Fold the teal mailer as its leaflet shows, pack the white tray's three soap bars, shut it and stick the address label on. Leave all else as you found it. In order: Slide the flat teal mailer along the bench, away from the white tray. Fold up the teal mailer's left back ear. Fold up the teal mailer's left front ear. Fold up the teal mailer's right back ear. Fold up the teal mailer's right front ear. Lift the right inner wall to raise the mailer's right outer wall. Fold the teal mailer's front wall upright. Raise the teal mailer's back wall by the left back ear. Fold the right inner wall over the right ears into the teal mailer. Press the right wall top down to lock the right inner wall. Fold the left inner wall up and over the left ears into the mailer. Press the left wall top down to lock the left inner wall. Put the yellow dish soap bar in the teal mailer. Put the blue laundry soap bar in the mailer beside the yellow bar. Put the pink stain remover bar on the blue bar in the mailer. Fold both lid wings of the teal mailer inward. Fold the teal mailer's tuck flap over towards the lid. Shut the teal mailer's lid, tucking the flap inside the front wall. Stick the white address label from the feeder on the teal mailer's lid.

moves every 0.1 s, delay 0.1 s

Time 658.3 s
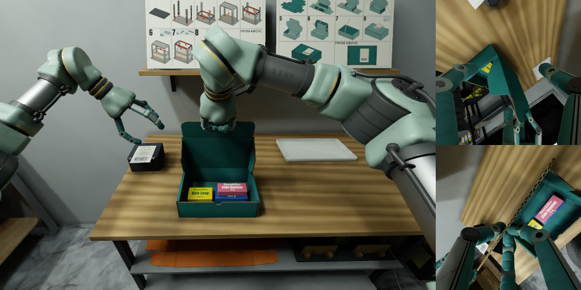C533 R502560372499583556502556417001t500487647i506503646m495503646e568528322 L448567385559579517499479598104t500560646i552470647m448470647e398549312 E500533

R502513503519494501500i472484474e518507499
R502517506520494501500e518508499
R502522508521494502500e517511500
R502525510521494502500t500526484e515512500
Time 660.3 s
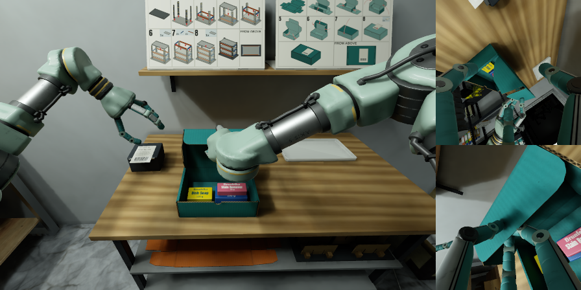C533 R502576373485545588507589456006t500483648i506505646m494505647e571514315 L448567385559579517499479598104t500560646i552470647m448470647e398549313 E500533

hold
R501504499
hold
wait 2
Rt500510496i496496497m504496497 L510497515509506502500
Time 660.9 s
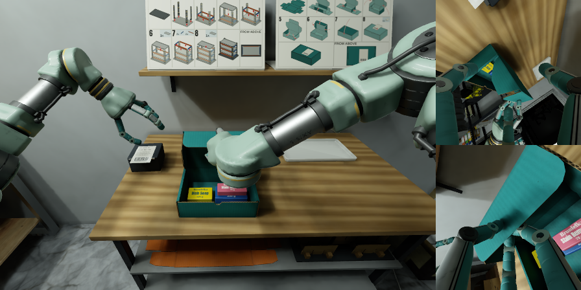C533 R502576371485545588507589455007t500482648i506505647m494505647e569510314 L448567385559579517499479598104t500560646i552470647m448470647e398550313 E500533

Rt500503498i504501499m496501499 L519495532518511504500
Rt500495498i513506500m487506500 L529494546525516505500
R501504500498500499500t500492498i515507500m484507500 L535495546525516506500
R501504495497504499500t500493498i514507500m486506500 L544499535519512504500
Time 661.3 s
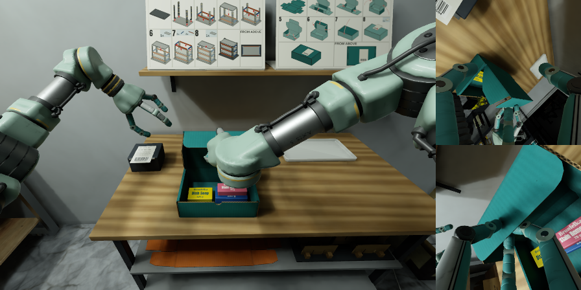C533 R502577371485546587507589454020t500478647i513508646m487508646e569510314 L454566396559577525513461591104t500560646i552470647m448470647e405548316 E500533

R500504489496508499500t500496499i507504500m493504500 L554503521512507503500
R500503488497508499500m498501500 L561507510506503501500
R501501492498505499500t500502499 L563509504
Rt500504499 L564510502
